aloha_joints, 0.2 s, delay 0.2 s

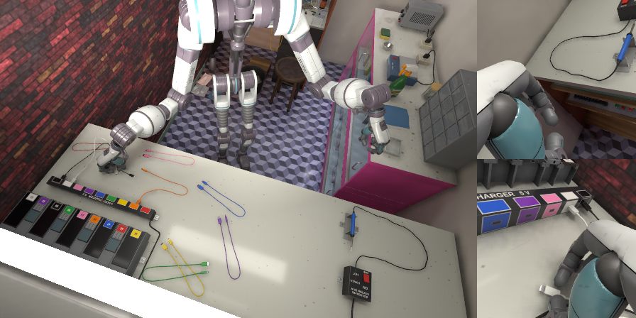R joints 7 14 41 106 -13 -86 50, 405 -720 2, 11 0 -99, 1 -100 0, 5, tips 24 38 133, 27 72 136, 9 54 82. L joints 24 31 11 113 21 -97 18, 621 482 201, 0 1 -100, -94 -34 -1, 2, tips 24 -42 133, 27 -75 135, 9 -54 93. Torso joints 567. Base. Camera 1067 -279 1102, -48 15 -86, 22 97 5
[0.416, 0.549, 0.184, 1.974, 0.359, -1.691, 0.314, 0.02, 0.024, -0.042, 0.133, 0.027, -0.075, 0.135, 0.009, -0.054, 0.093, 0.116, 0.247, 0.710, 1.848, -0.231, -1.507, 0.876, 0.04, 0.024, 0.038, 0.133, 0.027, 0.072, 0.136, 0.009, 0.054, 0.082, 0.567, 0.000, 0.000, 0.000]

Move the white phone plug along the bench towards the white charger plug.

[0.416, 0.549, 0.185, 1.974, 0.359, -1.691, 0.313, 0.02, 0.024, -0.042, 0.133, 0.026, -0.075, 0.135, 0.009, -0.054, 0.093, 0.117, 0.249, 0.712, 1.860, -0.230, -1.520, 0.871, 0.06, 0.024, 0.038, 0.133, 0.026, 0.078, 0.136, 0.009, 0.054, 0.093, 0.567, 0.000, 0.000, 0.000]
